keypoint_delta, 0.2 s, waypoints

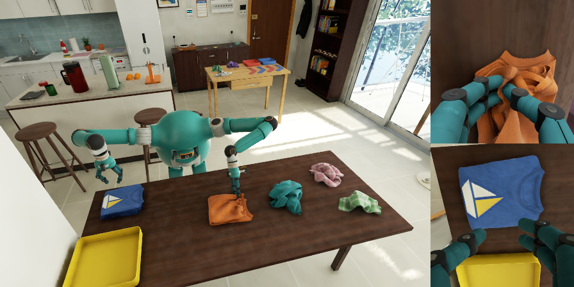R -549 759 792, 0 100 1, 98 0 20, 39, tips 0 -29 145, 12 28 147, -12 28 147. L 81 926 828, 12 82 -55, 14 -57 -81, 0, tips 0 8 147, 12 -7 148, -12 -7 148. Base. Camera 959, -3 58 82, 100 5 0

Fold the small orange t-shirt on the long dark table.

R500500500496500499505500501t500500500i500500500m500500500 L498498502500505508500504509t500485493i500512495m500512495 B500500500
